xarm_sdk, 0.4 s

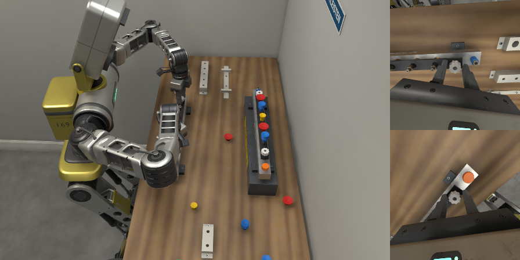R 306 -117 89, 0 0 -100, -70 -71 0, 36. L 343 202 90, 0 0 -100, 39 92 0, 36. Base. Camera 354 -1013 1113, 3 70 -71, 100 -5 -2
right.set_servo_cartesian([306.1, -117.2, 89.5, -179.9, 0.0, -44.8])
right.set_gripper_position(279)
left.set_servo_cartesian([343.5, 201.6, 89.8, -179.9, -0.2, 157.3])
left.set_gripper_position(276)
base.move(0.0, 0.0, 0.0)

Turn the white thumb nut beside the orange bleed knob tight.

right.set_servo_cartesian([306.4, -117.5, 89.3, -180.0, 0.2, 6.3])
left.set_servo_cartesian([343.6, 201.6, 89.4, -180.1, -0.1, 208.6])
base.move(0.1, 0.0, 0.0)
